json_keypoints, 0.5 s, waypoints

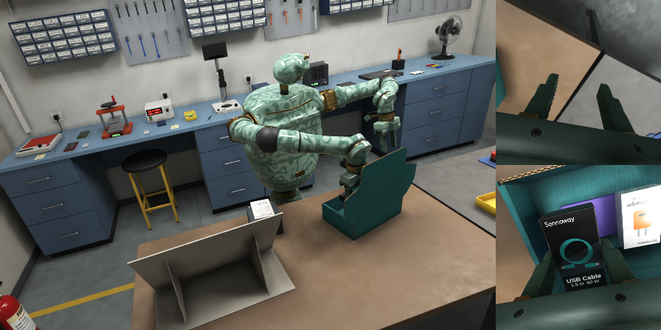R 543 -45 111, 1 0 -100, -2 100 0, 54. L 394 310 151, 20 0 -98, -1 100 0, 51. Base. Camera 1195 -749 785, -80 37 -47, 48 87 -14
{"right": {"points": [542.7, -45.6, 231.1, 544.3, -82.1, 111.0, 542.5, -8.4, 111.2]}, "left": {"points": [369.6, 309.5, 268.1, 393.7, 345.2, 150.7, 394.4, 274.6, 150.6]}, "base": [0.0, 0.0, 0.000]}

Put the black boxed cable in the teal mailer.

{"right": {"points": [542.9, -47.2, 196.4, 544.5, -82.1, 76.3, 542.8, -11.7, 76.4]}, "left": {"points": [369.4, 309.2, 268.3, 393.6, 344.9, 150.9, 394.3, 274.3, 150.8]}, "base": [-0.1, 0.0, 0.000]}
